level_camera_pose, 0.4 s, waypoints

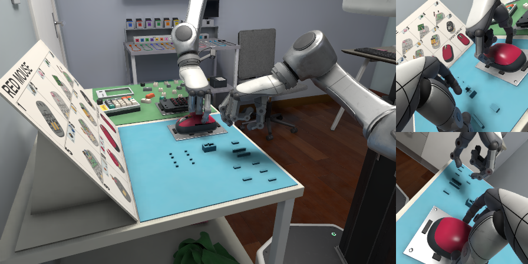R 7 324 767, -1 100 -1, 28 -1 -96, 34, tips 14 16 125, 17 84 126, 7 48 70, -11 45 62. L 104 296 641, -18 98 0, 98 18 -1, 21, tips 15 -25 123, 17 -76 123, 7 -47 80, -11 -44 71. Base. Camera 363, 0 44 90, 100 0 0
R502581442499600499528499404034t500500500i500500500m500500500r500500500 L526574410482598500598518499021t500500500i500500500m500500500r500500500 B500500500

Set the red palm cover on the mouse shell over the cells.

R502581442499600499528499404038t499496503i500503504r500499501 Lt500499500i500499501r500500499
